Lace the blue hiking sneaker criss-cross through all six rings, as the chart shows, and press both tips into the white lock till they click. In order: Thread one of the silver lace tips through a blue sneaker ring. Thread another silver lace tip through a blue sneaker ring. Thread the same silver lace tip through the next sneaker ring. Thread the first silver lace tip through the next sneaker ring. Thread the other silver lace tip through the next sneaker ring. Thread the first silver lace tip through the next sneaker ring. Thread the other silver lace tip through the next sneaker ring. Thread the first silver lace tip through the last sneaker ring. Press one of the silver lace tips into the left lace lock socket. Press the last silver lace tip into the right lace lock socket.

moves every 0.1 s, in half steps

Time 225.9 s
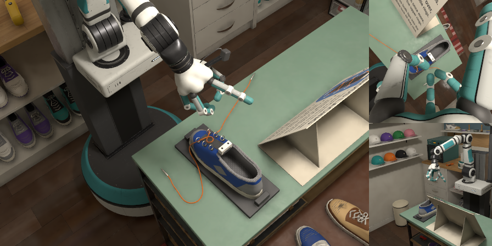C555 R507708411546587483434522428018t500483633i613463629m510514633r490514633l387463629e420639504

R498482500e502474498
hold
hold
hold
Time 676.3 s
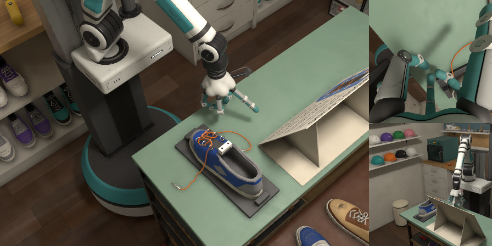C555 R514768455510599489435498424018t500483633i612463629m510514632r490514632l387464629e439640498

hold
hold
hold
hold
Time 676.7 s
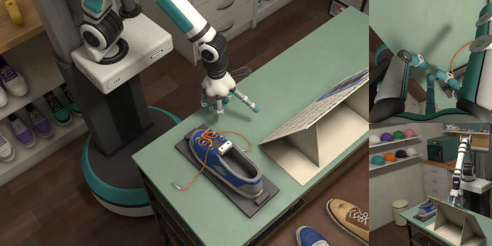C555 R514768455510599489435498424018t500483633i612463629m510514632r490514632l387464629e439640498

hold
hold
hold
hold
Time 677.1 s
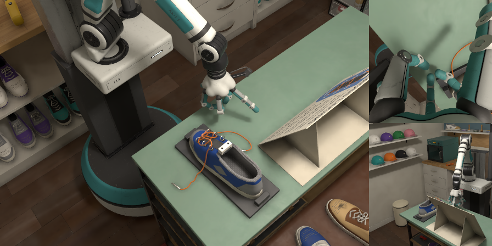C555 R514768455510599489435498424018t500483633i612463629m510514632r490514632l387464629e439640498

hold
hold
hold
hold
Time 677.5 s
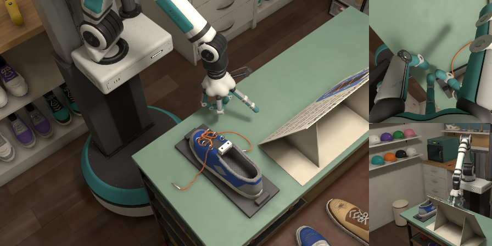C555 R514768455510599489435498424018t500483633i612463629m510514632r490514632l387464629e439640498

hold
hold
hold
hold
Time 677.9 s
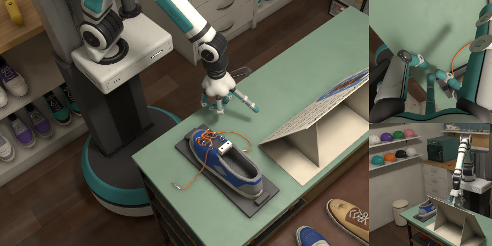C555 R514768455510599489435498424018t500483633i612463629m510514632r490514632l387464629e439640498

hold
hold
hold
hold
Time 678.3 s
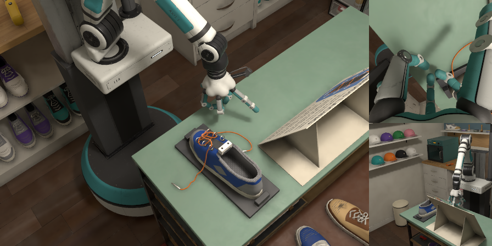C555 R514768455510599489435498424018t500483633i612463629m510514632r490514632l387464629e439640498

hold
hold
hold
hold
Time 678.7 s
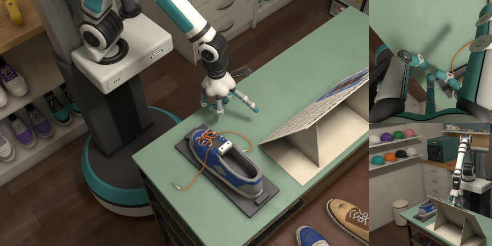C555 R514768455510599489435498424018t500483633i612463629m510514632r490514632l387464629e439640498

hold
hold
hold
hold
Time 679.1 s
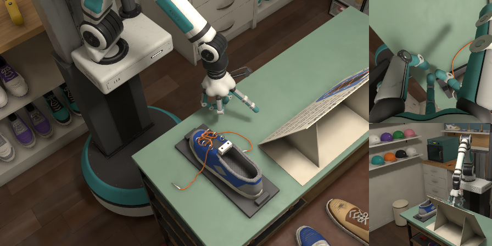C555 R514768455510599489435498424018t500483633i612463629m510514632r490514632l387464629e439640498

hold
hold
hold
hold
hold
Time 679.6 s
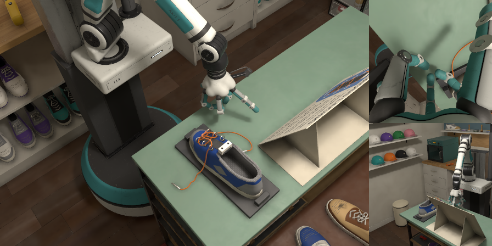C555 R514768455510599489435498424018t500483633i612463629m510514632r490514632l387464629e439640498

hold
hold
hold
hold
